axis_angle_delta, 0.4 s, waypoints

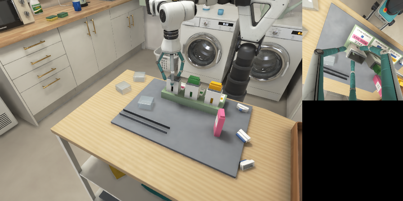R 561 -226 113, -1 5 -100, -7 100 5, 53, tips 0 -32 199, 29 17 199, -28 17 199. Base. Camera 1221 122 601, -63 -45 -64, -56 83 -3

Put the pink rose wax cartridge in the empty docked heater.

position: 0.3 0.8 3.7; rotation: 0.03 0.04 -1.00 2.2; gripper: 4.7; thumb: 0.0 0.3 0.0; index: -0.4 -0.2 0.0; middle: 0.3 -0.2 0.0
